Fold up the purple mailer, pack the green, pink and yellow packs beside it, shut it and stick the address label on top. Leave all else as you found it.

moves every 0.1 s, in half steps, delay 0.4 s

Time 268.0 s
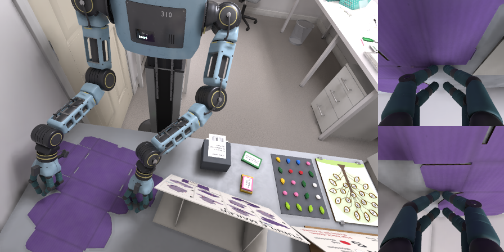C554 R386695307481583447594500467003t518491631i519510631m481510631r481490632e422648409 L470695294481583447594500466008t519511631i519487631m481488631r481512631e534633376

R526502563501490498500 L530502591501490498500t499501500i500499500
R525502560501490498500 L527502593501490498500
R524502556500488500500 L525502592502488501500i500501500
R523502553500486500500i500501500e511500552 L525502592502486501500
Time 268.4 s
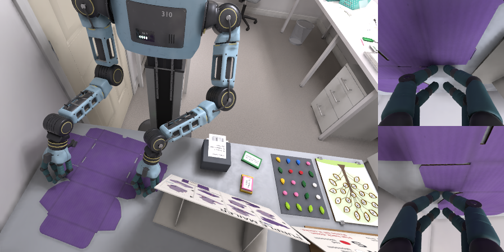C554 R391695319483583446595500470004t519490631i519510631m481510631r481490632e427651421 L475694309482583447595500469008t519512631i519487631m481488631r481512631e546639384

R522502551500486500500 L523502591500486500500
R521502547500484500500 L521502591501486498500t500499500
R520502542500484500500 L521502586501484498500
R519502538502484501500 L518502581501484498500
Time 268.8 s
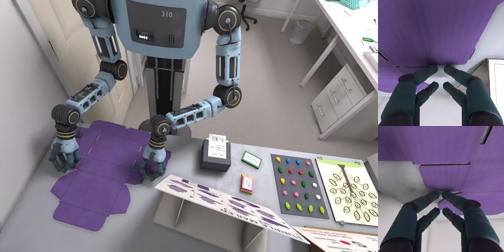C554 R395695329486583445597500475003t518490631i519509631m481510631r481490632e429652431 L480695324486583446597500475010t518513631i519487631m481488631r481512631e554643392

R516502530503486499500 L515502570500486500500
R512502523501490498500 L512502556500488500500i500501499
R508502515500492500500t500500499 L507502538
hold
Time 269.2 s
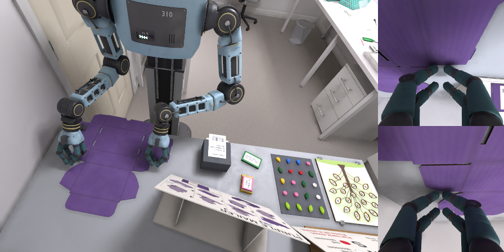C554 R399695337491583444599500484004t518490631i519510631m481510631r481490632e430652440 L483695339490583445599500483008t518512631i519487631m481488631r481512631e559645401

Ri500501500 L503500511501498498500
Li500501500
Rt500500501 L501500503
hold
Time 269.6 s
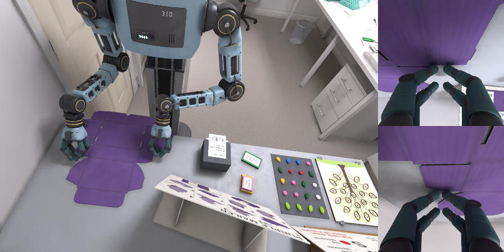C554 R401695341495583444600500490004t518490631i519510631m481510631r481490632e429651444 L486695349494583444600501490008t518512631i519487631m481488631r481512631e560647406

Ri500501501 Li500502500
R501492503e504490499 L501490503e502488494
R501476503i500501501e504474499 L501474503e502472494
R499454502e502458501 L499454502e501456496
R499440502i500499500e500448500 L499442502i500499500e501448498
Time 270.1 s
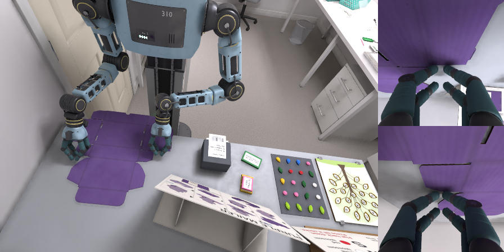C554 R401695342495583444600500491004t518490631i519510631m481510631r481490632e429651445 L486695350495583445600500491008t518512631i519487631m481488631r481512631e560647407

R499438502e498446499 L499438502i500499500e500446500
R499446502e500446500 L500446500e500446500
R499462502e500454500 L502462501e500456500
hold
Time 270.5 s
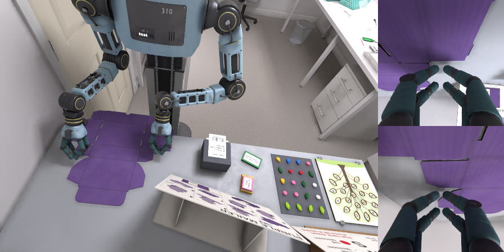C554 R401692342495583444600500492005t518490631i519511632m481510631r481490632e429648445 L486691350495583445600500491006t518512631i519489631m481488631r481512631e561643406

L501494503
hold
hold
hold
